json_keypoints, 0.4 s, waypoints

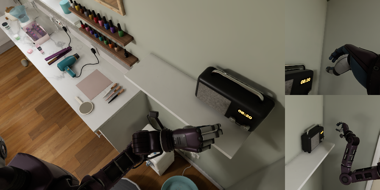R 434 -443 202, 72 -61 -32, -17 -61 77, 22, tips 12 22 104, 20 56 105, 5 56 105, -9 34 56, -18 33 50. Camera 193 -436 711, 42 37 -83, 48 -86 -14
{"arm": {"points": [347.9, -369.4, 240.7, 437.8, -430.5, 185.7, 430.5, -456.0, 218.0], "thumb": [12.3, 22.0, 104.5], "index": [19.6, 56.4, 105.0], "middle": [5.2, 56.3, 105.4], "ring": [-8.5, 33.7, 55.7], "little": [-18.3, 33.1, 50.4]}}

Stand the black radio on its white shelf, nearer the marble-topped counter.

{"arm": {"points": [387.7, -391.5, 245.0, 481.0, -433.7, 179.0, 489.6, -451.7, 216.0], "thumb": [12.2, 21.7, 104.9], "index": [19.7, 56.4, 105.5], "ring": [-8.6, 33.6, 55.6], "little": [-17.6, 32.8, 50.3]}}
